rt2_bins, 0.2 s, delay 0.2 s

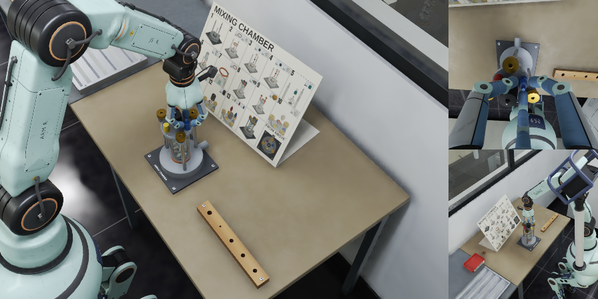R 394 80 202, 0 0 -100, -43 -90 0, 21, tips 0 -18 146, 16 9 146, -16 9 147. Base. Camera -9 -684 1235, 33 49 -81, 82 -57 -1

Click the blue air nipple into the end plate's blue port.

0 116 126 151 128 128 128 176 128 117 128 138 133 128 118 133 128 128 128 128
